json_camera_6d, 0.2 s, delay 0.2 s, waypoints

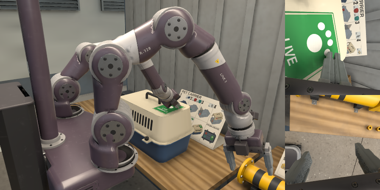R 330 220 662, 34 90 29, 77 -8 -63, 94. L 200 59 1235, 53 41 74, 71 -69 -12, 3. Base. Camera 780, 0 -94 -33
{"right": {"position": [0.330, 0.220, 0.662], "rotation": [0.540, -0.436, 0.720, 0.772, -0.084, -0.630], "gripper": 0.094}, "left": {"position": [0.200, 0.059, 1.235], "rotation": [-0.463, -0.594, 0.658, 0.714, -0.690, -0.122], "gripper": 0.003}, "base": [0.000, 0.000, 0.000]}

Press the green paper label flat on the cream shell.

{"right": {"position": [0.329, 0.220, 0.662], "rotation": [0.541, -0.435, 0.719, 0.770, -0.087, -0.632], "gripper": 0.094}, "left": {"position": [0.196, 0.057, 1.232], "rotation": [-0.458, -0.590, 0.665, 0.720, -0.685, -0.111], "gripper": 0.007}, "base": [0.000, 0.000, 0.000]}
